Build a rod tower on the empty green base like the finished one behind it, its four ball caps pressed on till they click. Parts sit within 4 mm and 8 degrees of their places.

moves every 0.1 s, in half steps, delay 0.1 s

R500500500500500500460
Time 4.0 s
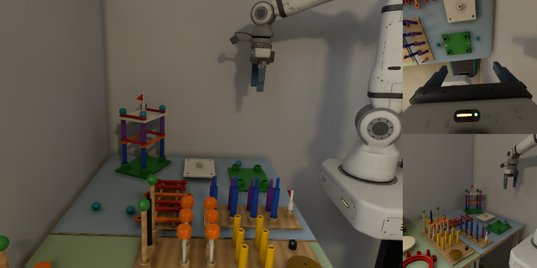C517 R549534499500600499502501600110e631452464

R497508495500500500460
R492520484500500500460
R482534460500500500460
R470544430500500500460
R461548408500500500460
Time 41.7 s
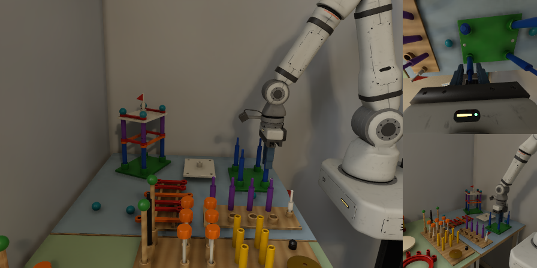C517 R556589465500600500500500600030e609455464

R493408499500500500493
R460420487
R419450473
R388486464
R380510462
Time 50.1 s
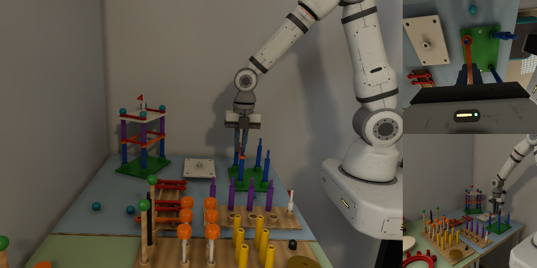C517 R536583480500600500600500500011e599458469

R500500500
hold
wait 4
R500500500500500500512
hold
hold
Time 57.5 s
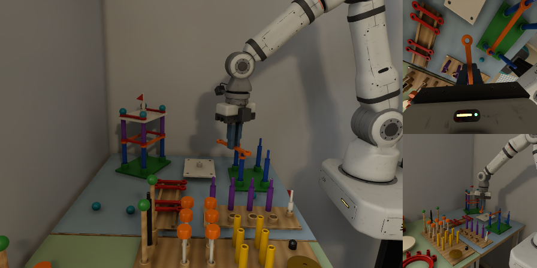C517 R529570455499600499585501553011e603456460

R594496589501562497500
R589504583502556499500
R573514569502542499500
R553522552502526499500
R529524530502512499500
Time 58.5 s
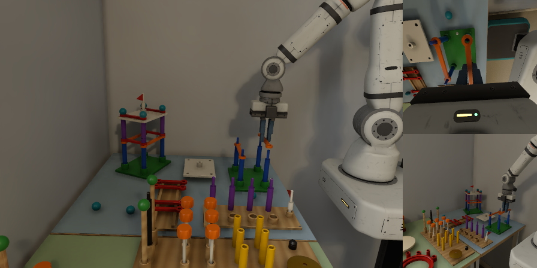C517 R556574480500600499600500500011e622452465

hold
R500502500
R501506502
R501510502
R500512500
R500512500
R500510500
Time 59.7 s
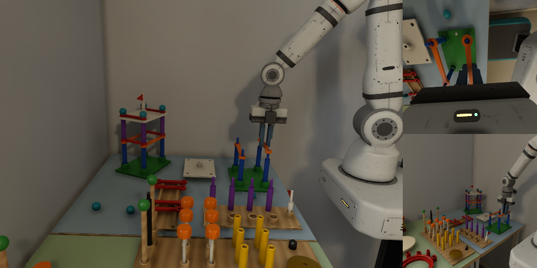C517 R556579480500600499600500500011e618453466

R500510500
R500512500
R500512500
R500510500
R500510500
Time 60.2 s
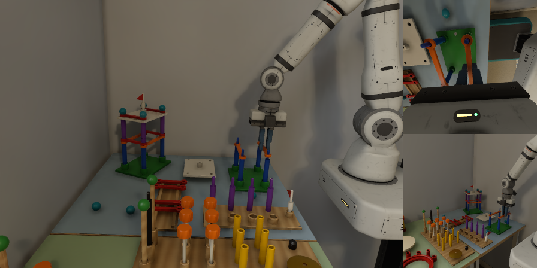C517 R556582480500600499600500500011e616453467

R500510500
hold
R500502500
hold
hold
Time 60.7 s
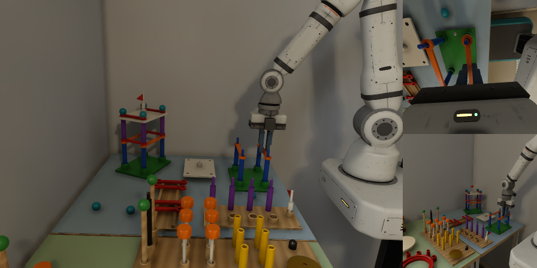C517 R556583480499600500600501500011e614454467

R500502500499500498512
hold
hold
hold
hold
hold
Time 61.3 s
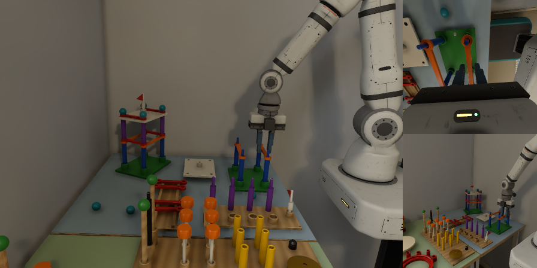C517 R556584480500600499600500500023e613454467

R500482500
R494466496500496500500
R462462486501482502500
R427472474500466500500
R405488467500450500500
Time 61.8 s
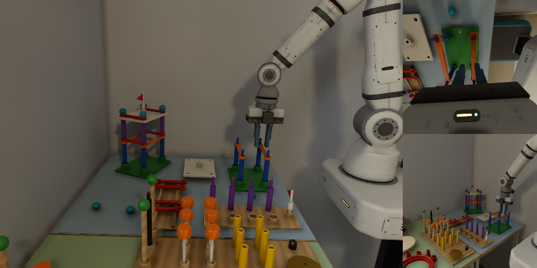C517 R551578478500600500600500508023e616453466

R402500466500442500500
R402510464500438500500
R399516463500438500500
R399520463498438501500
R399522463498438501500
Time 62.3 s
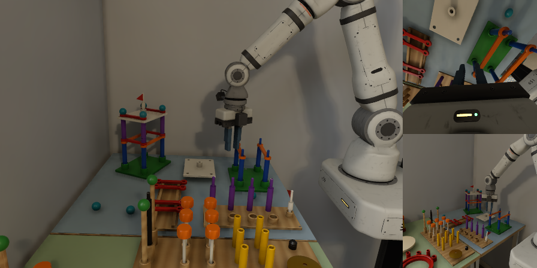C517 R525579469501600500582500557023e597459465

R397526464498438501500
R396530463500438500500
R399532463501438502500
R402534466499438503500
R408538468499442503500
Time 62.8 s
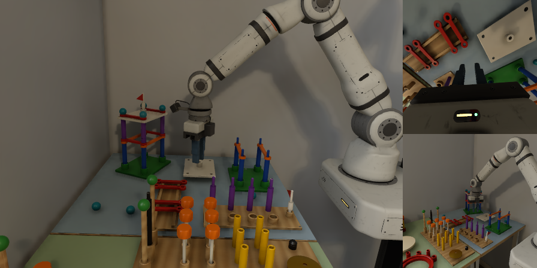C517 R499586460501600500539500592023e575471462

R416542471501450502500
R434542475501464502500
R453536481498478501500
R473526491498490501500
R487518497
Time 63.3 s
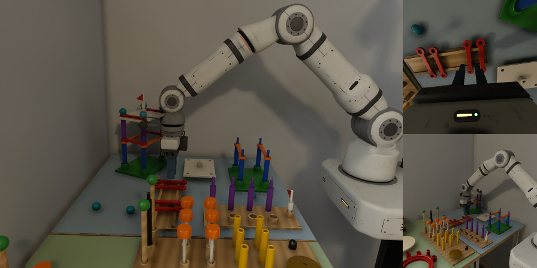C517 R481596453501600499506501600023e559486458

hold
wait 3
R500500500
hold
hold
R500510500
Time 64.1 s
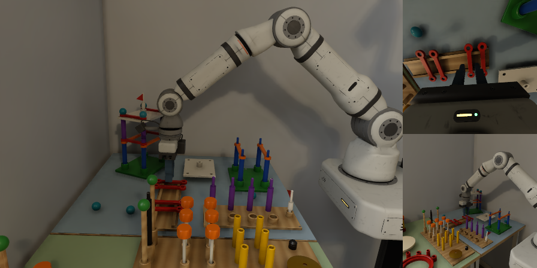C517 R480598453500600499506501600023e557488458

R500522500
R500532500
R500532500
R503524501
R500514500
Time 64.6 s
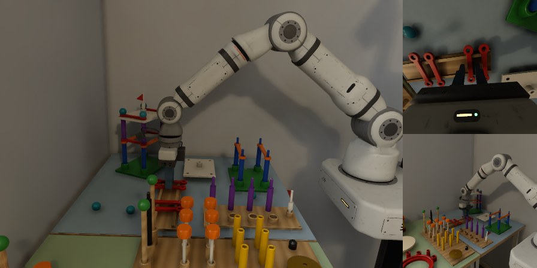C517 R480604453500600499506501600023e555490458

R500506500
hold
hold
R500498500500500500477
hold
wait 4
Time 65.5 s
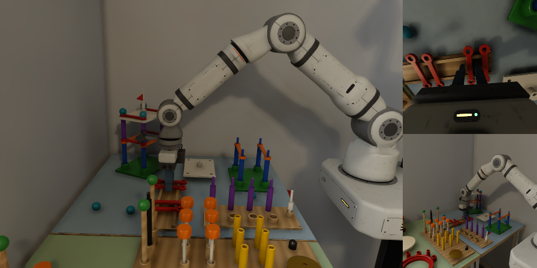C517 R480605453500600499506501600023e554491458

hold
hold
hold
hold
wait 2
R500486500
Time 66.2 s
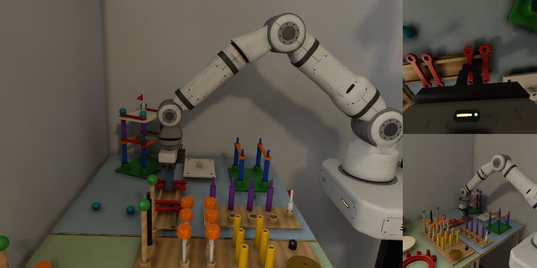C517 R480605453500600499506501600011e554491458

R504470503
R524452517
R550444533500498500500
R575438547
R590438555502498499500
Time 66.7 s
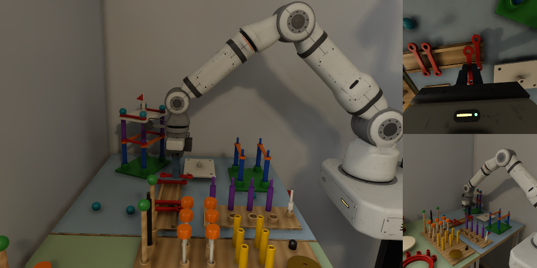C517 R487596458500600499505501600011e560484460

R598440562502496499500
R602444565
R603448567499498498500
R604452569501498497500
R604454569501496497500
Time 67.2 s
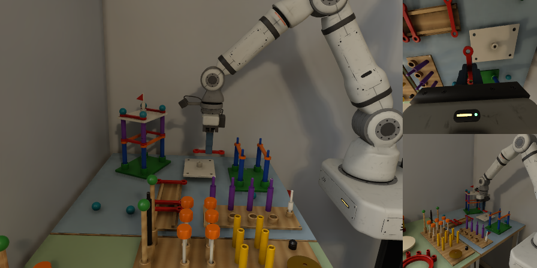C517 R513581474499600499503501600011e582466467

R606458568
R606464568499496498500
R599472564
R583484554
R564498542
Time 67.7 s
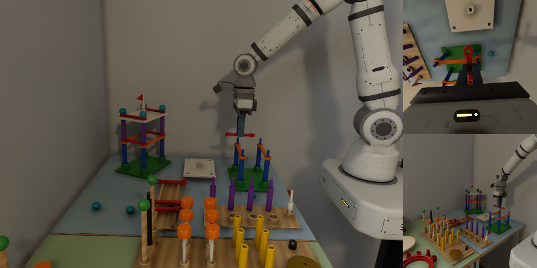C517 R539572491500600499500501600011e606456471

R538508526
R517512512502498499500
R504508504
hold
hold
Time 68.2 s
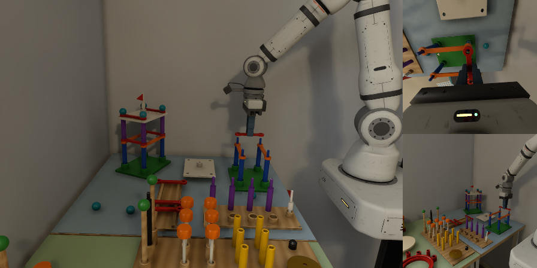C517 R546574495500600500499500600011e611455471

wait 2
R500502500
R501506497500502500500
R501510497
R500510500
R500510500
R500510500
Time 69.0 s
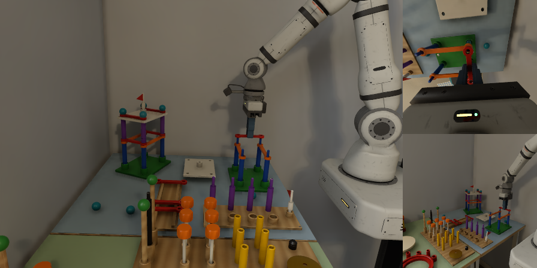C517 R546576495500600500500500600011e610455472

R500510500
R500510500
R500508500
R500508500
R500508500
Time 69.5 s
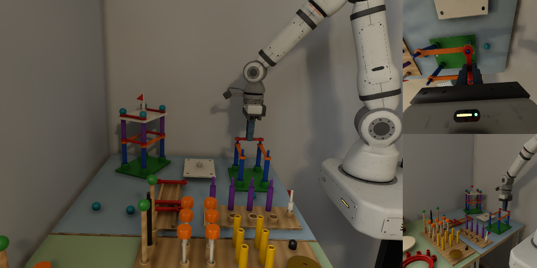C517 R546578495500600500500500600011e608455472

R500510500
R500510500
R500510500
R500508500
R500506500
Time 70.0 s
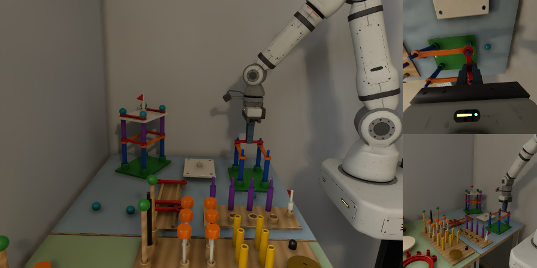C517 R546581495500600500500500600011e606456473

hold
hold
R502502499500500500512
hold
hold
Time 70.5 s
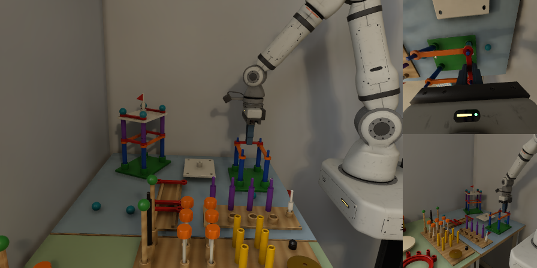C517 R546581495500600500500500600013e606456473

hold
hold
hold
R500482500
R495466498
R467456483
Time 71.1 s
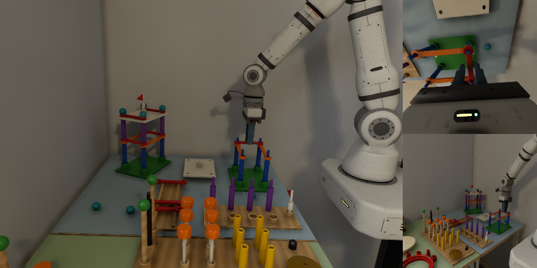C517 R546579495500600500500500600023e607456473

R435460468
R407480453
R395502447
R392522445
R393532446
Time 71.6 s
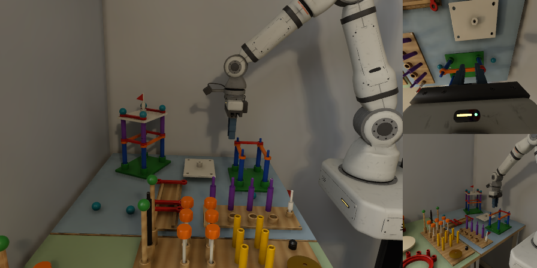C517 R526574485500600500500500600023e599458470

R395538447
R396542449
R398546448
R401550449
R407552453
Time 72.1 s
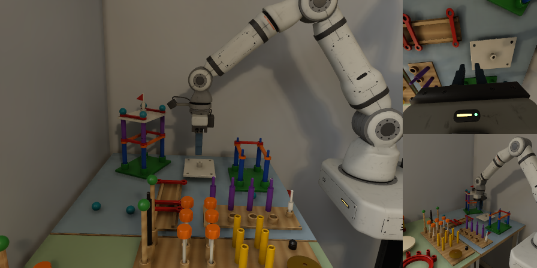C517 R499584472501600500500500600023e576470467

R416554457
R434548466
R453540477
R474528488
R489518496
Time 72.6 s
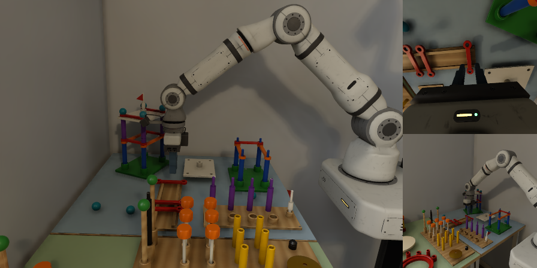C517 R482596463501600500500500600023e559485463

R497508499
hold
hold
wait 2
R500510500
R500522500
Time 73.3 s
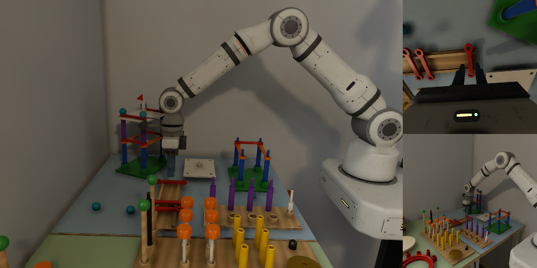C517 R481598462500600500500500600023e557487462

R500532500
R498530501
R501524502
R501514502
hold
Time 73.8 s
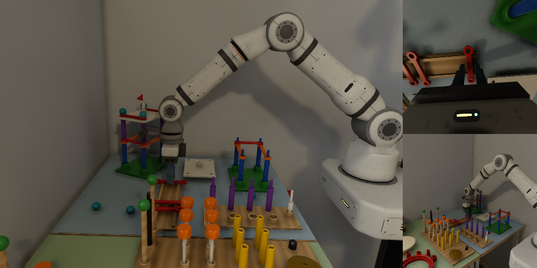C517 R481605462500600500500500600023e555491463

hold
R500500500500500500477
hold
hold
hold
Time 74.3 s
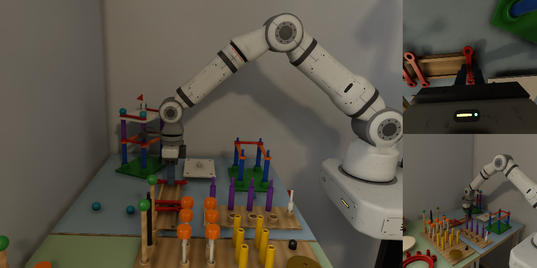C517 R481605463500600500500500600012e554491463

hold
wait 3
R500486500
R503470501
R512442501
R525430501
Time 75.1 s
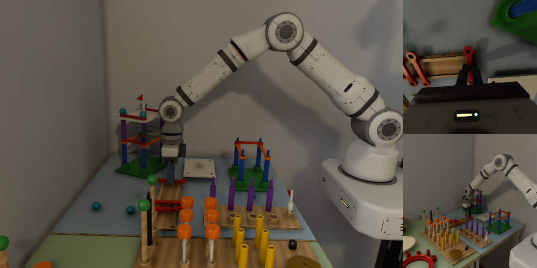C517 R481603463500600500500500600011e556489463

R550420502
R575416503
R596422503
R606434505
R613444506
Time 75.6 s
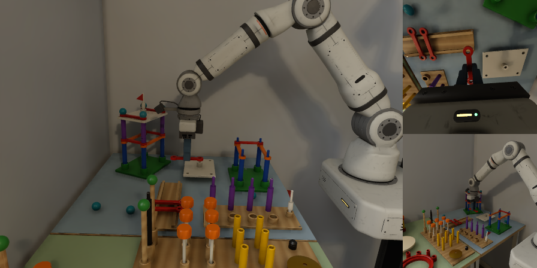C517 R495583463499600500500500600011e572473463

R617452506
R619460505
R619468505
R617478506
R612488504
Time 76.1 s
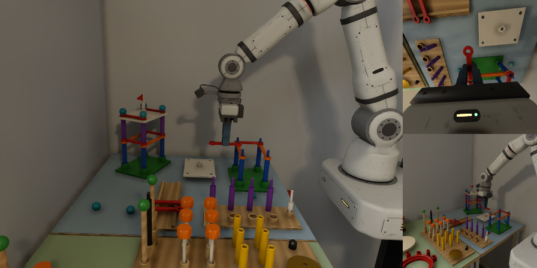C517 R525572464499600500500500600011e599458463

R589504504
R564514503
R535518503
R515516499
R504510500
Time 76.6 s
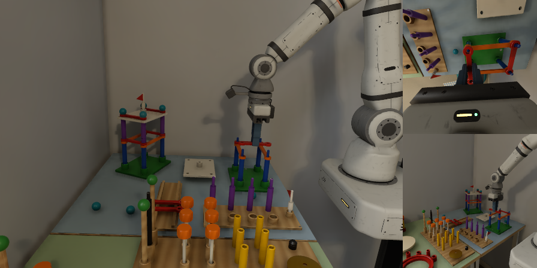C517 R545573465500600500500500600011e615453463

hold
hold
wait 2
R500502500
R500506500
R500510500
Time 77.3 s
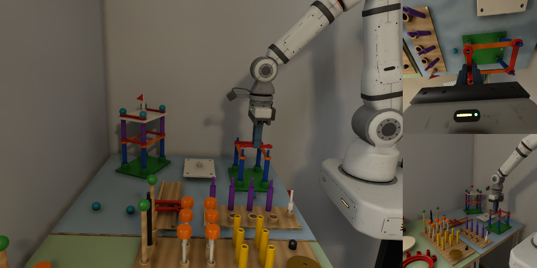C517 R546574465500600500500500600011e615453463

R500512500
R500512500
R500512500
R500510500
R500510500
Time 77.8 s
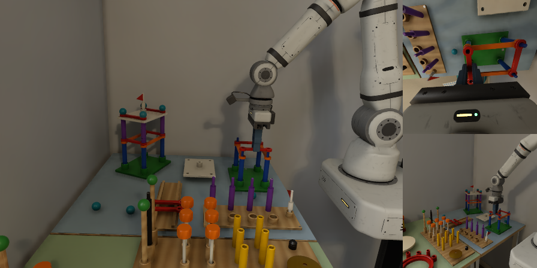C517 R546577465500600500500500600011e612454463

R502512499
R502512499
R500512500
R500512500
R500510500
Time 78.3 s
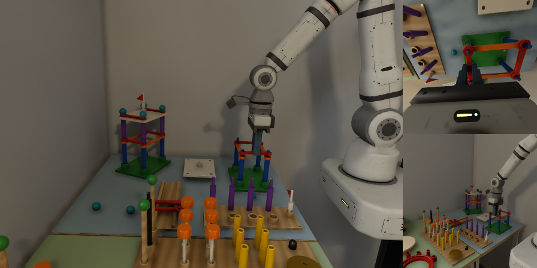C517 R546580465500600500500500600011e610454463

R500506500
hold
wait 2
R500502500500498500512
hold
hold
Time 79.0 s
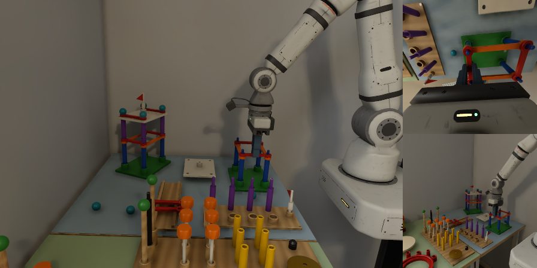C517 R546581465500600500500500600011e609455463

hold
hold
hold
hold
hold
R500484500
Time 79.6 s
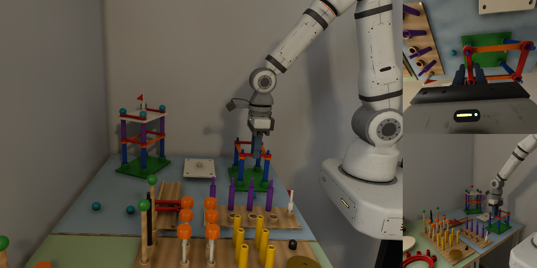C517 R546582465500600500499500600023e608455463

R496468496500500500507
R476456474
R452456448
R432472427
R423490418
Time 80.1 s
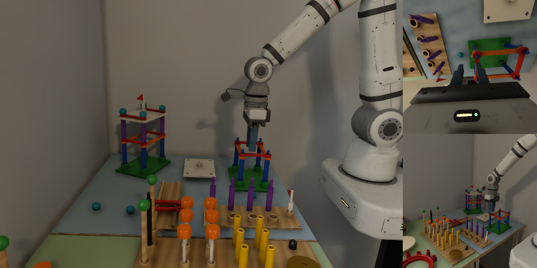C517 R539573458500600500499500600030e611454462

R419504415
R419512415
R426520419
R432524427
R446526442
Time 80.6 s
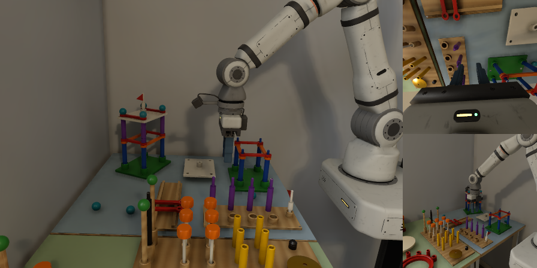C517 R520575437501600500499500600030e593461454

R461524459
R478518478
R488512490
R496506497
hold
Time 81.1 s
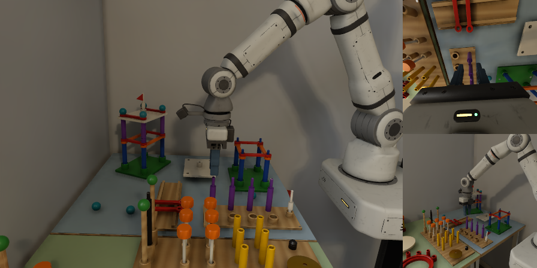C517 R512580429501600500499500600030e584466449

hold
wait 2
R502514499
R502532499
R500548500
R501554502
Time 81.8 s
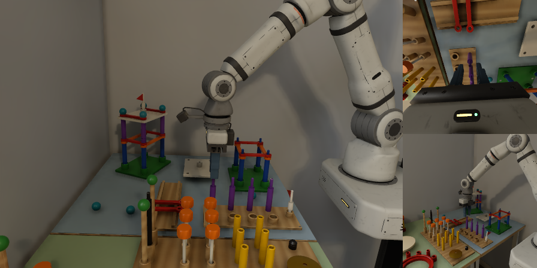C517 R512583429500600500499500600030e582467448

R501556502
R500550500
R500536500
R502520499
hold
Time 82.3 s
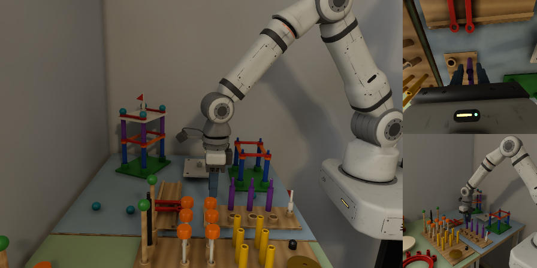C517 R512596429500600500499500600030e575472447

hold
R500500500498502501470
hold
R498498501500500500500
R498498501
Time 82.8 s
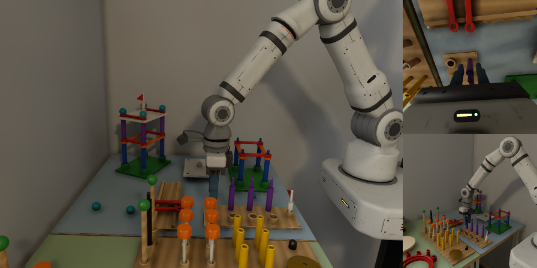C517 R512597429500600499500501600025e575473447

hold
hold
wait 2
R502486499
R500472500
R500452500
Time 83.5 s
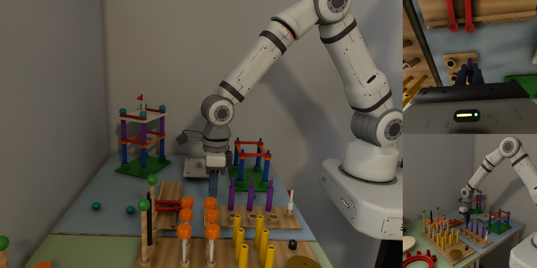C517 R512596429500600500500500600015e575472447

R503442510
R520436553
R537436600
R543440622
R540444616
